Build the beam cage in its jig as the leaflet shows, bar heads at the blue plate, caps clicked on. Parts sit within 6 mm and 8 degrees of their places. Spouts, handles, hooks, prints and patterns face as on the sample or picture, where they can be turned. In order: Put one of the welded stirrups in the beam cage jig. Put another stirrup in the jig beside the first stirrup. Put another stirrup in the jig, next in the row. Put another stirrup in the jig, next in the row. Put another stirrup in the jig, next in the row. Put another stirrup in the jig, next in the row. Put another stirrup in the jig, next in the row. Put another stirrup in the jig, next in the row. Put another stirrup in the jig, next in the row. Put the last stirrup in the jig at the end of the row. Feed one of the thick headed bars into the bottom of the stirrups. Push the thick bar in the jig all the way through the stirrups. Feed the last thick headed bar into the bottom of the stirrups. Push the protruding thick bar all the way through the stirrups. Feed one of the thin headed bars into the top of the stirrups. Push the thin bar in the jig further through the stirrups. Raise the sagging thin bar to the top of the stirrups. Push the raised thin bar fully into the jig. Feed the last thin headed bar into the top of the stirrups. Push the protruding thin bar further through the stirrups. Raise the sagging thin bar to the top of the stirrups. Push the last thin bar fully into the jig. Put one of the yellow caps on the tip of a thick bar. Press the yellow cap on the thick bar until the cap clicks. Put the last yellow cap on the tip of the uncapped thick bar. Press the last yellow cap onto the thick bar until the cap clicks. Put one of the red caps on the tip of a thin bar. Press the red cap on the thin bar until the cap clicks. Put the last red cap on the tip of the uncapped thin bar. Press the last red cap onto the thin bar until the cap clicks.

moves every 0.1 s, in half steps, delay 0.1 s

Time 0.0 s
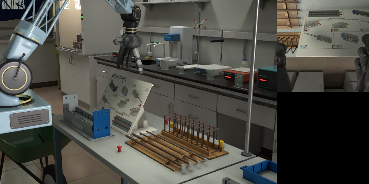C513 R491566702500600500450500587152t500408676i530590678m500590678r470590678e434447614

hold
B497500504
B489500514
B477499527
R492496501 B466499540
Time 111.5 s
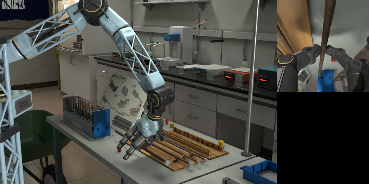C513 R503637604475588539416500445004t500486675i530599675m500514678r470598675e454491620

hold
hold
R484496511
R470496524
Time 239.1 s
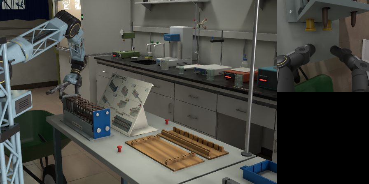C513 R393626771480586453417460462031t500472676i530624658m500526678r470624657e406508703

R594420512494542467500t500501500i500499501m500499500r500499500
R600422502494544467500i500498501r500499501e503470483
R601422496494544467500i500498502
R602424490496544466500i500502498
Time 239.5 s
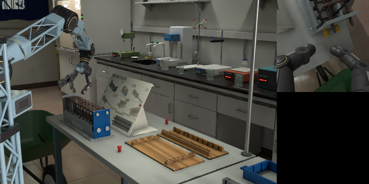C513 R411611773486588454403479489030t500472676i530623658m500525678r470620662e405502700

R601424486496544468500i500503498r500504496
R600424480496544468500
R602426478498544468500
R601426474498544468500r500504496
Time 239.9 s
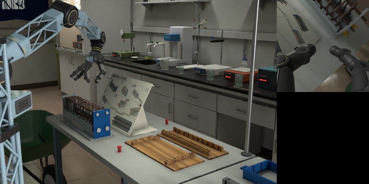C513 R436592770493590456404506528029t500473676i530625657m500525678r470621660e407494695

R602428470500544467500
R602434466500544467500
R602440459502544467500
R606446455503544469500
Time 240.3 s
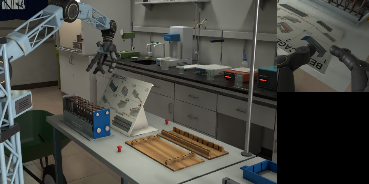C513 R458577763500591458423526558029t500473676i530625657m500525678r470621660e409489690

R609458448503546469500
R610474444505546469500
R609494440507544468500
R607514438507544470500
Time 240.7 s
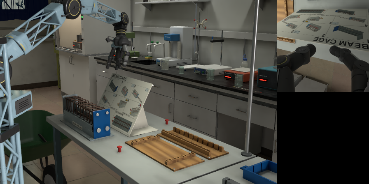C513 R479570754505591460451537579029t500473676i530625657m500525678r470621660e412487686

R603540441507546470500
R600558444509546470500e533512482
R592570447511544470500e534514484
R587580450511544472500
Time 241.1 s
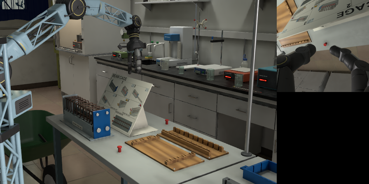C513 R505578739513592462495538592029t500473676i530625657m500525678r470621660e421490681

R580592459511544472500
R577596464513544471500
R573600467515544471500
R571602467515546473500
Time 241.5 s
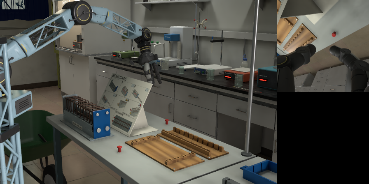C513 R523597730520592465534527590029t500473676i530625657m500525678r470621660e428499681

R566606474515544473500
R559604477516540475500
R544592484514534477500
R531580490513528481500
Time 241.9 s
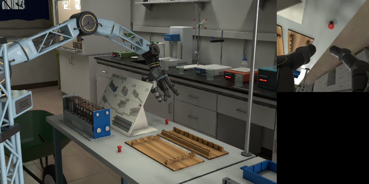C513 R537619724525591467566509575029t500473676i530625657m500525678r470621660e433513683

R516566497508516488500
R504550499503506495500
R498526502
hold
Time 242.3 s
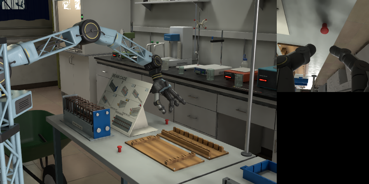C513 R540631723528591468574501567029t500473676i530625657m500525678r470621660e435519685

hold
hold
R498516502
R499530504
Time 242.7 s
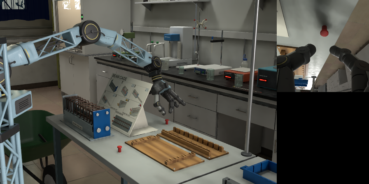C513 R540632723528591469574500568029t500473676i530625657m500525678r470621660e435520685

R499540504
R499538504
R498534502
R500532502
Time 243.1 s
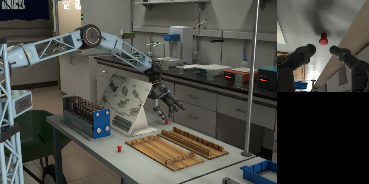C513 R540640724528591468574501568029t500473676i530625657m500525678r470621660e435525686

R500530500
R500524500
R500514500
hold
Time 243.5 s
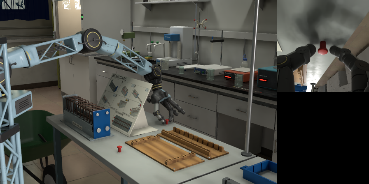C513 R540646724528591468574501568029t500473676i530625657m500525678r470621660e436530687

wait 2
Rt500503500m500497500r500503497
Rt500504500m500496500
Rt500504500m500496500
Rt500504500m500496500
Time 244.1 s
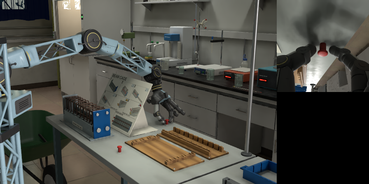C513 R540647725528591469574500568024t500475676i530625657m500522678r470620661e436530687

Rt500504500m500496500
Rt500504500m500496500
Rt500504500m500496500
Rt500504500m500495500
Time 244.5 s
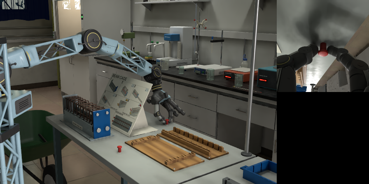C513 R540647725528591469574500568017t500479676i530625657m500519678r470620661e436530687

Rt500504500m500495500
Rt500501500m500497499
Rt500502499i500497503m500496498r500501499
Rt500504499i500495505m500494498r500499501
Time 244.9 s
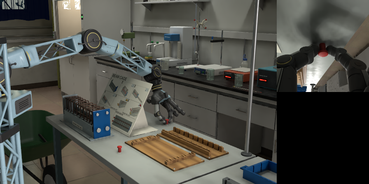C513 R540646725528591469574500568013t500481676i530625657m500516679r470620661e436530687

R500488498i500494505r500498501
R500468500i500495504r500499501
R494444503498494500500
R489430508492486503500r500496503
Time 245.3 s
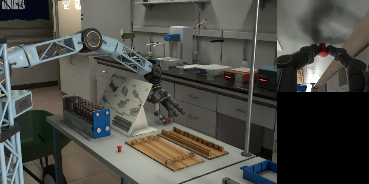C513 R540643724528591469574500568012t500481676i530617664m500516678r470618663e436528686

R481414518487476506500i500502498r500498501
R468402526481468507500
R457390532475462510500r500498501
R450386537474460513500i500504497r500495503
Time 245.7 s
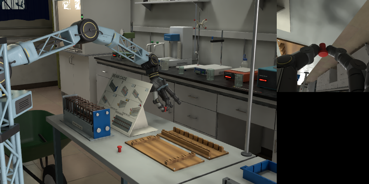C513 R536626728531589466561509579012t500481676i530612667m500516678r470615665e431516687

R448388540474458513500
R446390540472458513500e461452509
R440390541470460515500
R438392540470462515500
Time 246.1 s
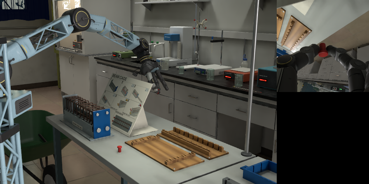C513 R523598737535584459528533590011t500481676i530614666m500516678r470611667e419501690

R434396540471462517500
R428400539471462517500
R420406541471462517500
R412412540469464520500
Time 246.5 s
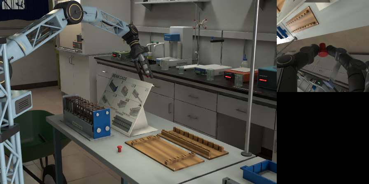C513 R509576746538579452496553585011t500481676i530614666m500516678r470611667e409492692

R401424538469464520500
R393438537469464520500
R384456531469466522500
R375478530467466522500
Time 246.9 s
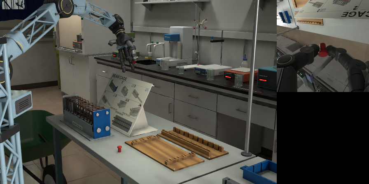C513 R490561753541574447469566568011t500481676i530614666m500516678r470611667e399486694

R372500525467466522500
R372516523468468524500
R375532518468470524500e456498518
R377544514468470524500e461504521
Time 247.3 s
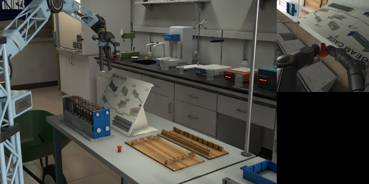C513 R463559758544568441443572540011t500481676i530614666m500516678r470611667e386481697

R380552511466470526500
R380558511466472526500
R384562511468472526500
R386566510468474528500
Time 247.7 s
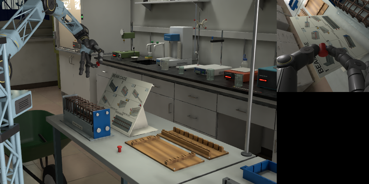C513 R437570760546561435425565507011t500481676i530614666m500516678r470611667e377483702

R388566508466474528500
R390570509466474528500
R392574509466476528500
R394576507467478530500
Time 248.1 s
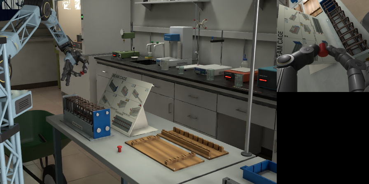C513 R412584762549554431415546476011t500481676i530614666m500516678r470611667e369491709

R399580506467478530500
R407582502467478530500
R424584497470482528500e461570533
R452582492476486523500e466566528
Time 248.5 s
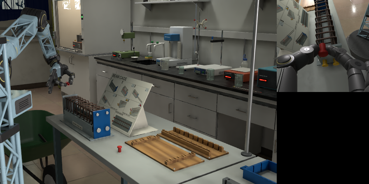C513 R388604763550545426414514450011t500481676i530614666m500516678r470611667e359509719

R478570490482490515500
R498554488
R504534491
R503514495
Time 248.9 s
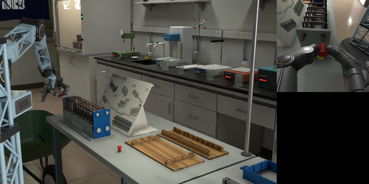C513 R383616761551542425417500444011t500481676i530614666m500516678r470611667e357517721

R502502498500500502500
hold
hold
hold
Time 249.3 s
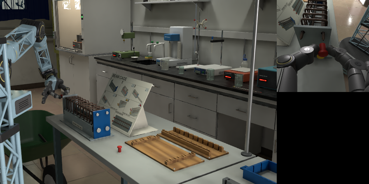C513 R384618761550542425417500444011t500481676i530614666m500516678r470611667e357518722

R504498497502508500500
R507498495502514502500t500503499i500503497m500495498r500501499
R511498492503516504500t500502499i500504497m500496498r500503498
R512498490503514504500i500505496r500504497
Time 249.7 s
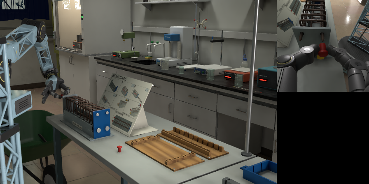C513 R385618760545543422413500450011t500481676i530614666m500516678r470611667e361518721

R511496484502508502500i500506495m500497499r500505497
R513498481r500504497
R508498488i500504497r500504498
R503500495r500503498
